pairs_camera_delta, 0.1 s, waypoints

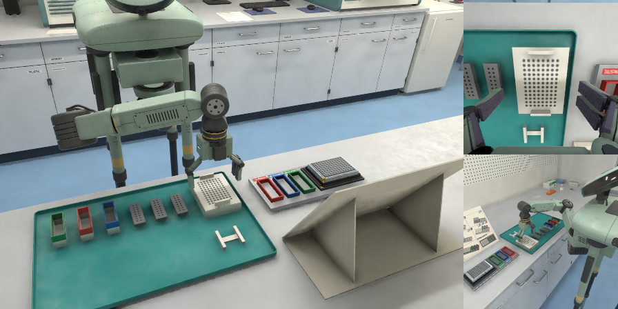R -48 75 1054, -3 84 54, 92 -19 34, 120. Base. Camera 1600, 3 -84 -54

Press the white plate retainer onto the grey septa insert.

position x=+1 y=-1 z=+0 | base forward=+0 left=+0 turn_left=+0.0
